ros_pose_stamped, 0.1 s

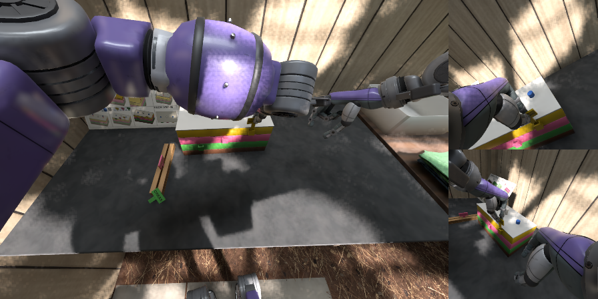R 421 -347 187, -7 30 -95, 95 31 3, 22, tips 15 21 124, 15 73 126, 6 44 74, -10 40 66. L 503 -182 189, 21 -3 -98, -98 2 -21, 0, tips 16 -37 124, 17 -51 125, 6 -45 62, -10 -43 56. Base. Camera 169 -16 481, 61 -13 -78, -21 -98 0
right_pose: {position: {x: 0.4208, y: -0.3474, z: 0.1873}, orientation: {x: -0.578, y: -0.801, z: -0.103, w: 0.120}}
right_gripper: {position: 0.0216}
right_thumb: {thumb_x: 0.0148, thumb_y: 0.0214, thumb_z: 0.1243}
right_index: {index_x: 0.0152, index_y: 0.0725, index_z: 0.1258}
right_middle: {middle_x: 0.0058, middle_y: 0.0435, middle_z: 0.0739}
right_ring: {ring_x: -0.0104, ring_y: 0.0400, ring_z: 0.0659}
left_pose: {position: {x: 0.5026, y: -0.1824, z: 0.1886}, orientation: {x: -0.695, y: 0.711, z: -0.086, w: 0.065}}
left_gripper: {position: 0.0000}
left_thumb: {thumb_x: 0.0160, thumb_y: -0.0374, thumb_z: 0.1242}
left_index: {index_x: 0.0166, index_y: -0.0515, index_z: 0.1255}
left_middle: {middle_x: 0.0063, middle_y: -0.0453, middle_z: 0.0622}
left_ring: {ring_x: -0.0104, ring_y: -0.0433, ring_z: 0.0559}
base: {forward: 0.0000, left: 0.0000, turn_left: 0.000}

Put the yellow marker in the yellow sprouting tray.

right_pose: {position: {x: 0.4208, y: -0.3474, z: 0.1874}, orientation: {x: -0.578, y: -0.801, z: -0.103, w: 0.120}}
right_gripper: {position: 0.0215}
right_thumb: {thumb_x: 0.0145, thumb_y: 0.0216, thumb_z: 0.1243}
right_index: {index_x: 0.0151, index_y: 0.0721, index_z: 0.1258}
right_middle: {middle_x: 0.0057, middle_y: 0.0437, middle_z: 0.0742}
right_ring: {ring_x: -0.0104, ring_y: 0.0400, ring_z: 0.0658}
left_pose: {position: {x: 0.5035, y: -0.1826, z: 0.1856}, orientation: {x: -0.676, y: 0.729, z: -0.082, w: 0.064}}
left_thumb: {thumb_x: 0.0183, thumb_y: -0.0478, thumb_z: 0.1207}
left_index: {index_x: 0.0177, index_y: -0.0475, index_z: 0.1234}
left_middle: {middle_x: 0.0063, middle_y: -0.0454, middle_z: 0.0621}
left_ring: {ring_x: -0.0103, ring_y: -0.0433, ring_z: 0.0558}
base: {forward: 0.0001, left: -0.0001, turn_left: 0.000}
